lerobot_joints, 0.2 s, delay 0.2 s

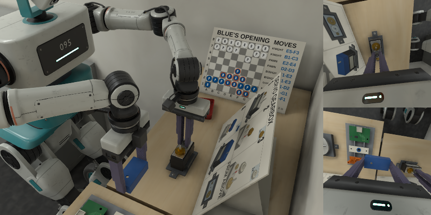R joints 112 38 -109 92 -73 85 -130, 494 -199 141, 0 0 -100, 0 100 0, 89. L joints 97 6 -99 62 -80 86 -35, 544 21 85, 0 0 -100, -100 0 0, 13. Torso joints 244. Camera 793 -581 720, -38 70 -61, 89 46 -2
{"right_j1.pos": 112.4, "right_j2.pos": 38.0, "right_j3.pos": -108.8, "right_j4.pos": 92.0, "right_j5.pos": -72.6, "right_j6.pos": 85.1, "right_j7.pos": -129.6, "right_grip.pos": 70, "left_j1.pos": 96.8, "left_j2.pos": 6.3, "left_j3.pos": -99.0, "left_j4.pos": 62.4, "left_j5.pos": -79.9, "left_j6.pos": 86.0, "left_j7.pos": -34.9, "left_grip.pos": 10, "t1.pos": 243.8}

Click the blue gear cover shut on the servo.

{"right_j1.pos": 112.4, "right_j2.pos": 38.0, "right_j3.pos": -108.8, "right_j4.pos": 92.0, "right_j5.pos": -72.6, "right_j6.pos": 85.1, "right_j7.pos": -129.6, "right_grip.pos": 62, "left_j1.pos": 96.6, "left_j2.pos": 6.4, "left_j3.pos": -99.1, "left_j4.pos": 62.6, "left_j5.pos": -80.2, "left_j6.pos": 85.7, "left_j7.pos": -34.7, "left_grip.pos": 26, "t1.pos": 243.8}
